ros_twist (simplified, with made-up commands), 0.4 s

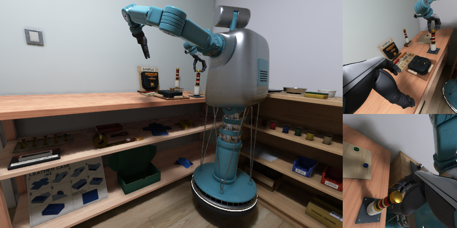R 380 -80 1042, 0 0 -100, -59 -81 0, 42, tips 16 18 124, 24 75 125, 6 76 125. L 356 450 1101, -19 -28 -94, -82 58 0, 81, tips 15 1 124, 21 -95 126, 5 -95 125. Base. Camera -459 1005 996, 70 -67 -24, -68 -73 5

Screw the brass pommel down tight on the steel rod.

right_twist: {linear: {x: -0.001, y: 0.000, z: 0.001}, angular: {x: 0.00, y: 0.00, z: 0.22}}
right_gripper: {position: 0.042}
right_thumb: {thumb_x: 0.000, thumb_y: 0.000, thumb_z: 0.000}
right_index: {index_x: 0.000, index_y: 0.000, index_z: 0.000}
right_middle: {middle_x: 0.000, middle_y: 0.000, middle_z: 0.000}
left_twist: {linear: {x: 0.000, y: 0.000, z: 0.000}, angular: {x: 0.00, y: 0.00, z: 0.00}}
left_gripper: {position: 0.081}
left_thumb: {thumb_x: 0.000, thumb_y: 0.000, thumb_z: 0.000}
left_index: {index_x: 0.000, index_y: 0.000, index_z: 0.000}
left_middle: {middle_x: 0.000, middle_y: 0.000, middle_z: 0.000}
cmd_vel: {linear: {x: 0.000, y: 0.000}, angular: {z: 0.000}}
